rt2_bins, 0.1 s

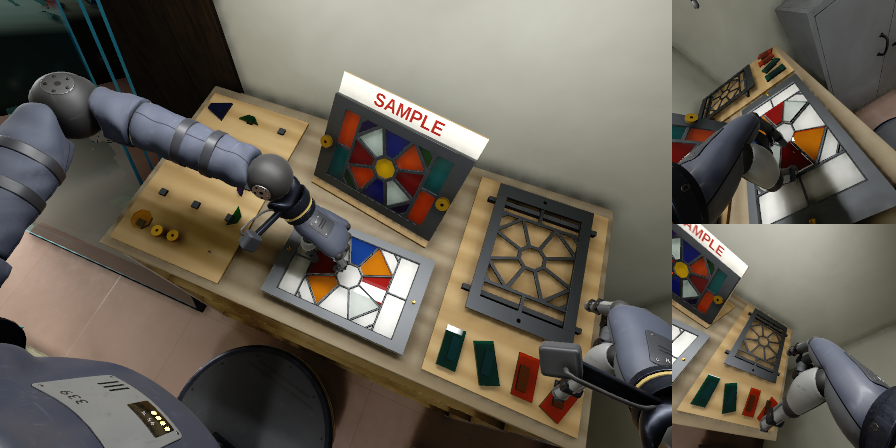R 460 -402 249, 0 0 -100, 100 0 0, 72, tips 15 -12 123, 15 106 124, 6 44 74, -10 40 66, -21 39 60. L 442 -39 37, -11 0 -99, -15 99 1, 20, tips 15 -23 124, 15 -71 125, 6 -45 63, -10 -43 56, -22 -42 51. Base. Camera 270 -194 708, 34 25 -91, 54 -84 -3

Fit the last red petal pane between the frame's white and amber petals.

0 128 128 128 128 128 128 65 128 128 128 128 128 128 128 128 128 128 128 128 128 128 128 128 128 128 128 128 128 197 128 131 128 128 125 128 128 127 129 128 129 130 128 129 131 128 128 128
